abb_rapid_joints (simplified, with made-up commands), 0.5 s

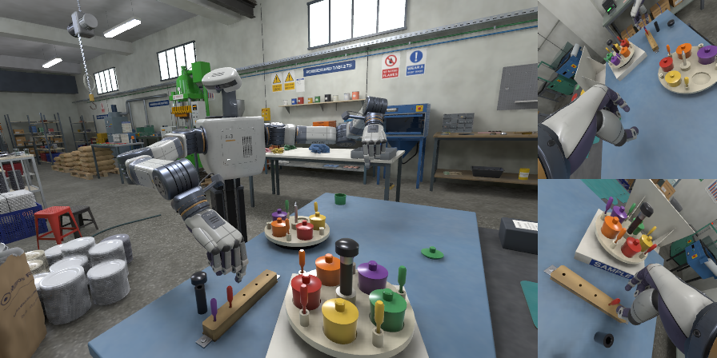R joints 81 36 -77 52 91 -57 -19, 749 -285 109, 0 0 -100, 86 51 0, 21, tips 15 22 124, 15 72 125, 6 43 74, -10 40 66, -21 39 60. L joints 79 60 -58 91 97 -78 -21, 581 299 239, 1 0 -100, -64 77 0, 20, tips 15 -22 124, 15 -72 125, 6 -43 74, -10 -40 66, -21 -39 60. Torso joints 693. Base. Camera 1217 -420 416, -87 44 -23, 47 88 -5
T_ROB_R: MoveAbsJ [81.4,36.5,-76.7,51.7,91.2,-56.9,-19.4], v10, fine, tool0;
T_ROB_R: g_MoveTo 20.6;
T_ROB_R: Set_thumb [15.0,22.0,124.3];
T_ROB_R: Set_index [14.9,71.9,125.3];
T_ROB_R: Set_middle [6.1,43.3,74.1];
T_ROB_R: Set_ring [-10.0,40.5,66.0];
T_ROB_R: Set_little [-21.3,38.8,59.5];
T_ROB_L: MoveAbsJ [79.4,59.7,-57.6,90.6,97.5,-78.2,-20.7], v10, fine, tool0;
T_ROB_L: g_MoveTo 20.3;
T_ROB_L: Set_thumb [15.2,-22.0,124.1];
T_ROB_L: Set_index [15.2,-71.5,125.0];
T_ROB_L: Set_middle [6.4,-43.2,74.4];
T_ROB_L: Set_ring [-9.6,-40.1,65.6];
T_ROB_L: Set_little [-21.3,-38.6,59.7];
Set_torso [693.4];
Set_base [0.0,0.0,0.0];

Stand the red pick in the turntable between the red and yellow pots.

T_ROB_R: MoveAbsJ [79.9,36.4,-76.5,51.7,90.7,-55.5,-19.7], v20, fine, tool0;
T_ROB_R: g_MoveTo 13.9;
T_ROB_R: Set_thumb [15.0,27.0,124.3];
T_ROB_R: Set_index [14.8,66.9,125.3];
T_ROB_R: Set_middle [5.7,43.9,73.8];
T_ROB_R: Set_ring [-10.0,40.4,65.9];
T_ROB_R: Set_little [-20.8,38.7,59.2];
T_ROB_L: MoveAbsJ [79.4,59.7,-57.6,90.5,97.4,-78.2,-20.7], v10, fine, tool0;
T_ROB_L: g_MoveTo 20.1;
T_ROB_L: Set_thumb [15.5,-21.6,124.0];
T_ROB_L: Set_index [15.1,-71.1,125.0];
T_ROB_L: Set_middle [6.4,-43.3,74.8];
T_ROB_L: Set_ring [-9.6,-40.1,65.8];
T_ROB_L: Set_little [-21.4,-39.1,60.0];
